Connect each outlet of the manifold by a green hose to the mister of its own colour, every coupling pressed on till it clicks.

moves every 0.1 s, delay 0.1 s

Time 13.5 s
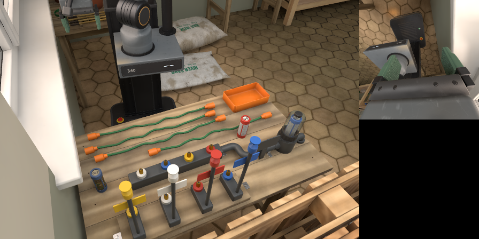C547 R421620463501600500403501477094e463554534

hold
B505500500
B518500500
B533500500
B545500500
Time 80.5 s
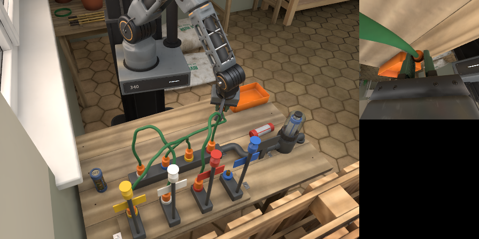C547 R546679426500596527401496513023e501574455

R516483441472506509500
R517487439472506509500
R514488438472505508500
R506488438473505506500
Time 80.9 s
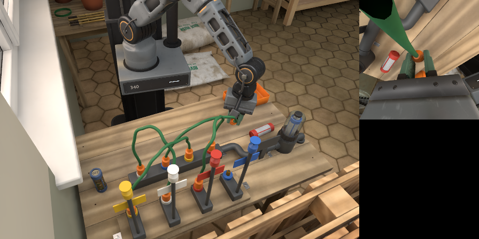C547 R553671400487598486403491524023e504577455

R496488438474504505500
R487489439476503504500
R483491442479503503500
R481494447481503503500
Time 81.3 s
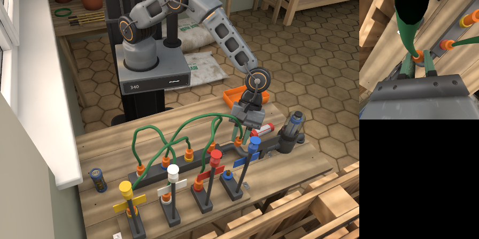C547 R551666374479586453405495532023e507583450

R481497455483502503500
R485502468487501502500
R491507479491501501500
R495512490
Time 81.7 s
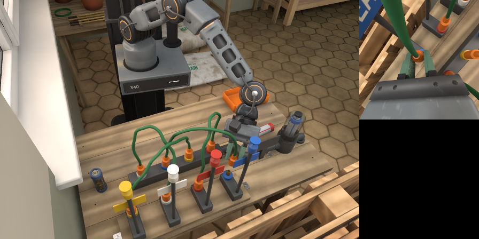C547 R544665356476573436407500536023e506588444

R498512497
R499507500
hold
hold
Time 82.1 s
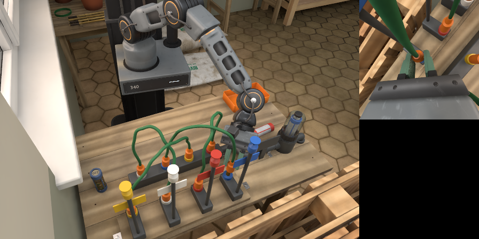C547 R544669354475571434407501536023e507591442

R499504501499500501500
R498508501
R498512500
R499514500
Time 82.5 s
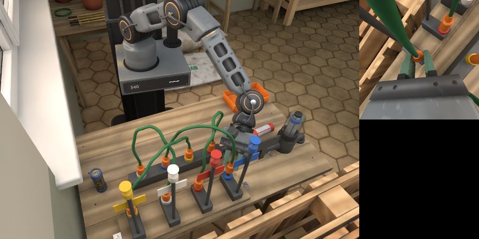C547 R543671355475570434407500536023e507592442

R500516500
R500518500501500499500
R500523500503500499500
R500528500
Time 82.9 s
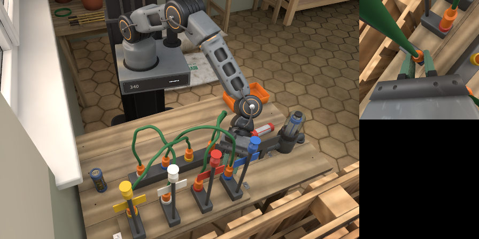C547 R543676355475570433407501536023e508594441

R500525500504500499500
R499523500
R499515500504499500500
R499506500503499500500
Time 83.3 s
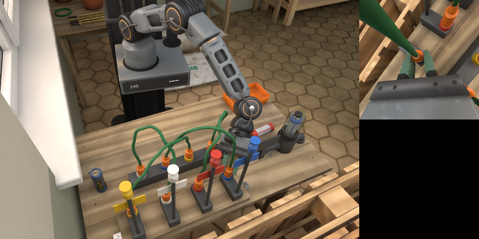C547 R543676355474569433407501537023e509596440

R499500500
R500496500502500500500
hold
R500496500
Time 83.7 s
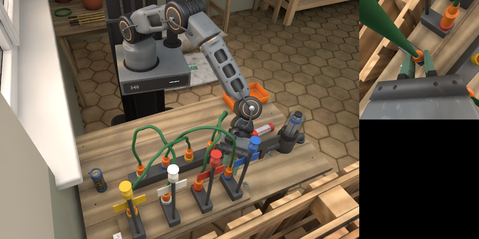C547 R543676355474571434407500536023e508595441

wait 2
R500498500499500500515
R500501500
hold
R500501501
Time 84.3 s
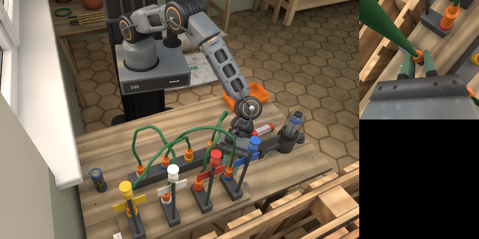C547 R543676355475570434407500536025e508595440

R500501502
R501497504
R505488513
R509478523
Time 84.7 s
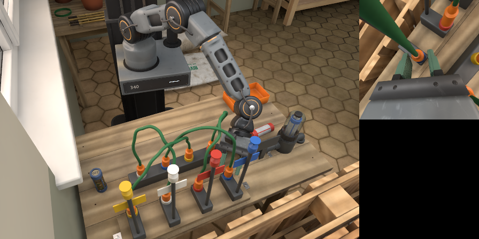C547 R543676355474570434407500536038e508594441

R515471533500503499500
R519470541500507497507
R524478548501511496500
R528487552501514494500
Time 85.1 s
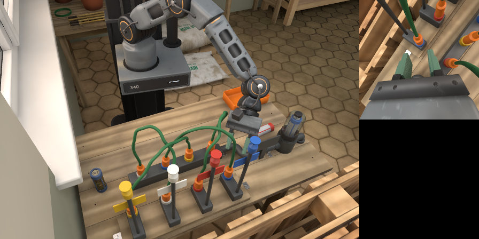C547 R549664369473571435409502541038e509585450

R532498553501518492500
R535505552501521490500
R538509549501521489500
R540512547502520489500
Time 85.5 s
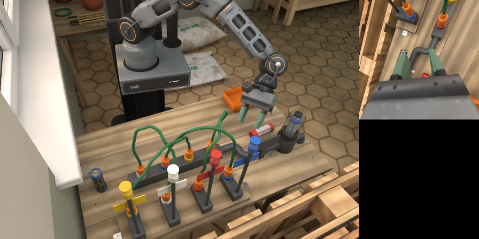C547 R564662395465576445426513565045e518586461

R541518540503518490500
R540523532503516491500
R533525521502513492500
R524525512502510494500
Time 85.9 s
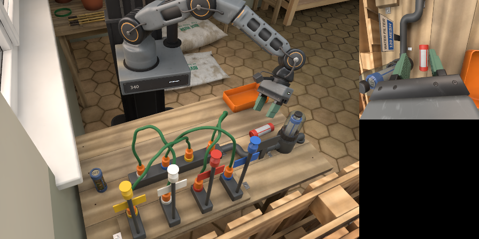C547 R580669410463582456445519581045e526596464

R514521504502506496500
R505516499
hold
R500502499
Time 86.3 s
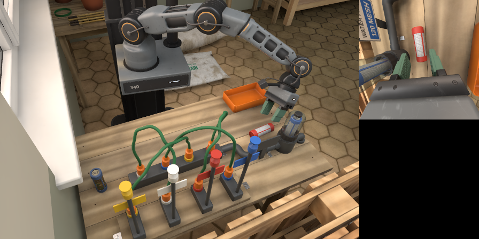C547 R586678413464585461455520587045e531607463

hold
hold
R499509498
R499518497499500500500
R500521496
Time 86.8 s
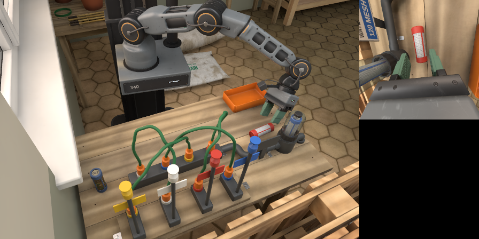C547 R587680412464585461455521587045e531608463

R501518496
R501514497
R501510498500500500497
R501506499
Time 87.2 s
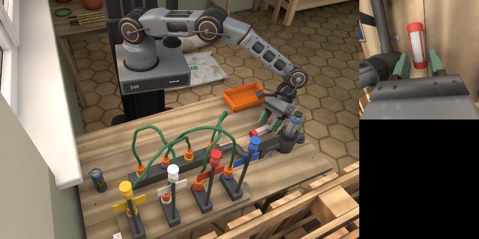C547 R587688411464585461455521587045e533615461

hold
R500500500500500500497
hold
R500500500500500500497
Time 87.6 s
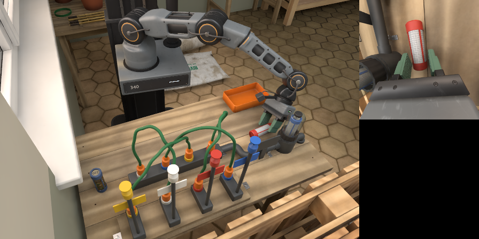C547 R587690411464585461455521587040e533616461

hold
R500500500500500500497
hold
R500500500500500500497
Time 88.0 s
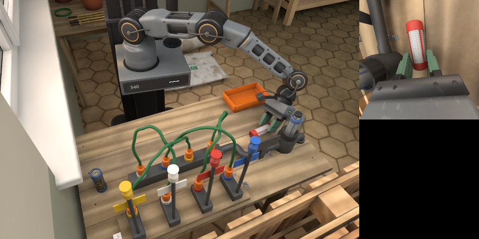C547 R587690411464585461455521587034e533616461

hold
hold
R498485503
R496471507501498501497
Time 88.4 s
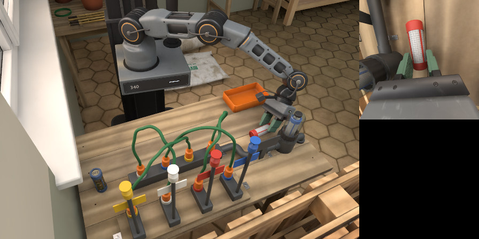C547 R587689411464585461455521587032e533616461

R493466509503486505500
R491469509506473511500
R491473508508465515500
R490479506508461517500
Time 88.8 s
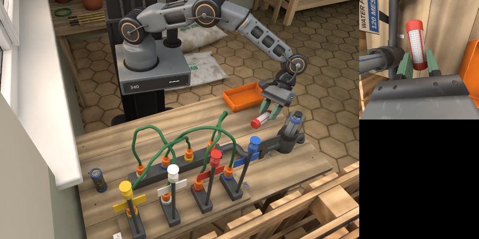C547 R584675414467583456431510571032e529601465

R489484504508460519500
R489487503507460521500
R489489502507461522500
R488490501506461522500
